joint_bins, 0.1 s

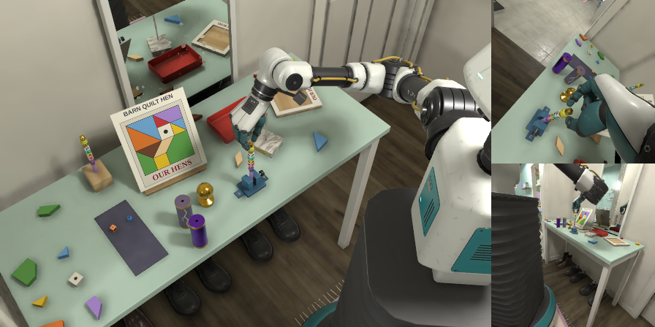R joints 5 58 116 77 -73 -23, 432 -329 1001, 0 0 -100, 69 73 0, 7, tips 10 30 124, 21 62 126, 6 44 68, -10 41 60, -22 40 54. Torso joints 406. Base. Camera 353 547 2019, 7 -62 -78, -100 -8 -2

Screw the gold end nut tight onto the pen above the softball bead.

128 128 128 128 128 128 0 128 129 128 128 127 128 128 128 128 128 128 129 128 128 128 128 128 128 128
